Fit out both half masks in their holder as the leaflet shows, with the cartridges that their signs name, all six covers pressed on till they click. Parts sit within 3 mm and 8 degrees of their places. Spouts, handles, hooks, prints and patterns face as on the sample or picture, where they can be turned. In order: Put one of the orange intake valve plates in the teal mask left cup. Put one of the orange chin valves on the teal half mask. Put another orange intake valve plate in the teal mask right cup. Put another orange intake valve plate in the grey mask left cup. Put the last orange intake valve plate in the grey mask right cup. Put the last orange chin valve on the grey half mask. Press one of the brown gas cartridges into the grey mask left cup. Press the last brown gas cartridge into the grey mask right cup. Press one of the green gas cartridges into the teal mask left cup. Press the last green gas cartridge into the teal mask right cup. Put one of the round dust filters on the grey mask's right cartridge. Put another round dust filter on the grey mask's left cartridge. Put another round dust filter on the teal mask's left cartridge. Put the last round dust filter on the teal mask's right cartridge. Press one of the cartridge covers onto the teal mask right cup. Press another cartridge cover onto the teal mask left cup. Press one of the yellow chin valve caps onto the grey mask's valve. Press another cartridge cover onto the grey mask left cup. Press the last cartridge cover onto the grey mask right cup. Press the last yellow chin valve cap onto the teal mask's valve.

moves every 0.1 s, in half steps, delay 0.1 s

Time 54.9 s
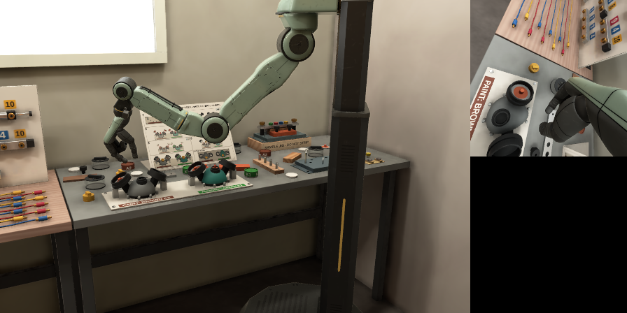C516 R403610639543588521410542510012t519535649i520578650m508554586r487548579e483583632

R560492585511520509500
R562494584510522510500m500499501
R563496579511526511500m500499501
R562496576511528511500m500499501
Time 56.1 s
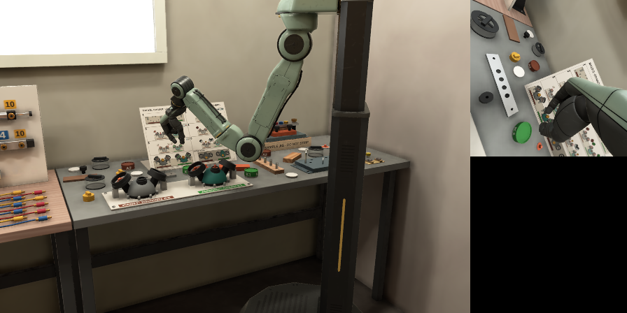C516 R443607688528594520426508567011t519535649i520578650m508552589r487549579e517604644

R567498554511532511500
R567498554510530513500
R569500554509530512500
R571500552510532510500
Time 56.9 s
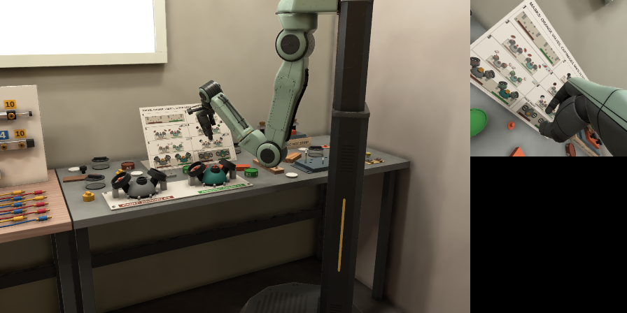C516 R474606712519596521467486593011t519535649i520578650m508552589r487549579e537609643

R573500549508532509500
R574502548507532508500
R574502548505532509500
R574502548505532509500
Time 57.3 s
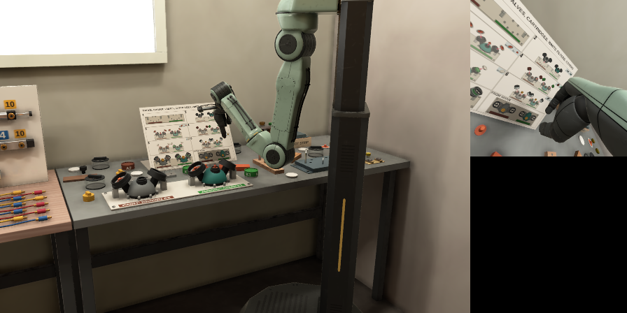C516 R491606723516596521492480598011t519535649i520578650m508552589r487549579e543610642

R574502548504532508500
R576502546504534508500
R576502546504534505500
R576504546504532505500
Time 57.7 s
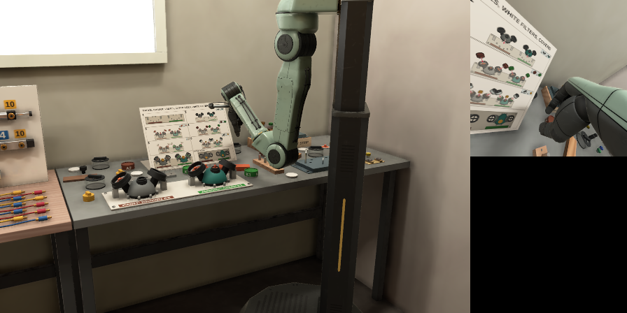C516 R505607732514597520514478596011t519535649i520578650m508552589r487549579e546610643

R576504546502534507500
R576504546501534508500
R576506546501532508500
R576506546501534506500
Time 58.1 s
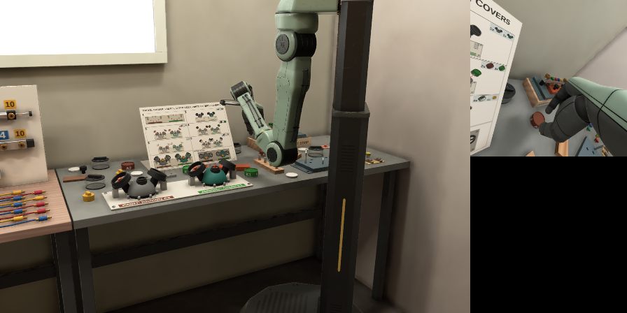C516 R525608743512598517543479588011t519535649i520578650m508552589r487549579e546610647

R576506546501534506500
R577506545501534506500
R577506545498534506500
R576508546498532506500
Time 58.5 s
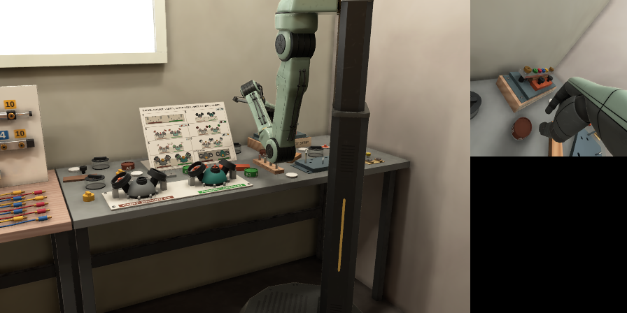C516 R540609752511598515563482576011t519535649i520578650m508552589r487549579e545609654

R576510546498532506500
R574510545498534506500
R576510546498534506500
R576510546498534506500
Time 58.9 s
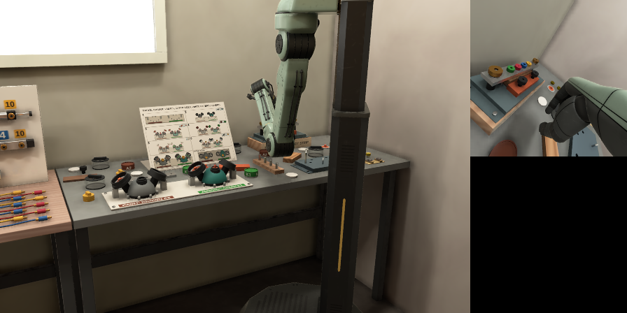C516 R559612763508599510583488555011t519535649i520578650m508552589r487549579e547606666

R577512547498532506500
R580514547496530505500
R583516550496530505500
R577516547496526505500
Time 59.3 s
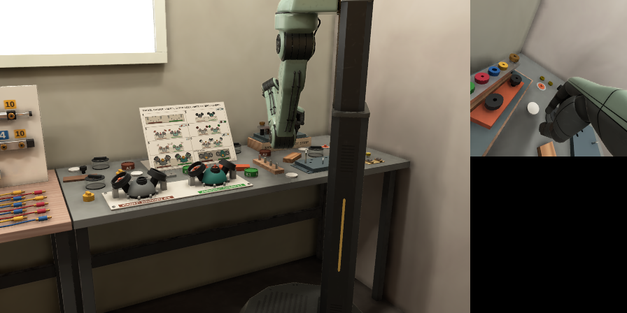C516 R576615773505600506594494533011t519535649i520578650m508552589r487549579e551601680

R548510530499516502500
hold
hold
hold
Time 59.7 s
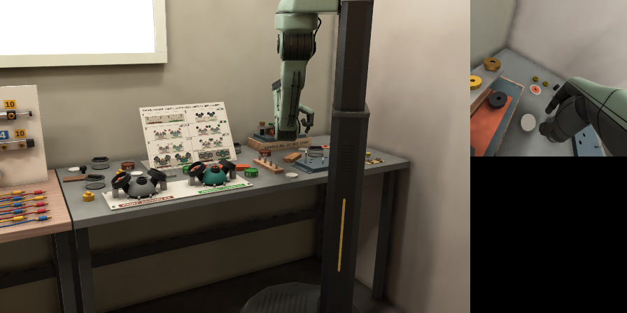C516 R588617779503600503598497520011t519535649i520578650m508552589r487549579e555596688

R500500500
hold
hold
hold
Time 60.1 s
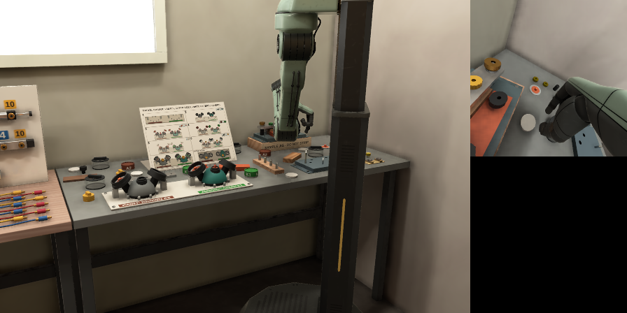C516 R587617779503600504598496520011t519535649i520578650m508552589r487549579e554596688

R498500499
R500502500
hold
hold
